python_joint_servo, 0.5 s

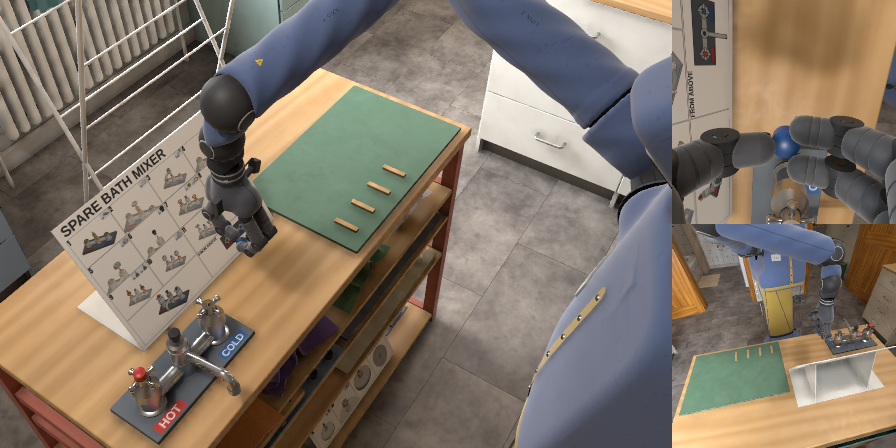R joints 113 16 -114 97 -71 20 -7, 771 6 158, -1 -1 -100, -100 7 1, 8, tips 0 -18 159, 15 13 160, -15 13 160. Torso joints 689. Base. Camera 175 694 1192, 33 -58 -74, -88 -48 -1
arm.servo_j([1.978, 0.286, -1.996, 1.697, -1.231, 0.352, -0.116])
arm.gripper.move(0.008)
arm.move_thumb(0.000, -0.018, 0.159)
arm.move_index(0.015, 0.013, 0.160)
arm.move_middle(-0.015, 0.013, 0.160)
torso.move(0.689)
base.move(0.000, 0.000, 0.000)

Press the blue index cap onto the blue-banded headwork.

arm.servo_j([1.941, 0.094, -1.952, 1.570, -1.229, 0.371, -0.034])
arm.gripper.move(0.000)
arm.move_thumb(0.000, -0.013, 0.157)
arm.move_index(0.015, 0.008, 0.158)
arm.move_middle(-0.015, 0.008, 0.157)
torso.move(0.688)
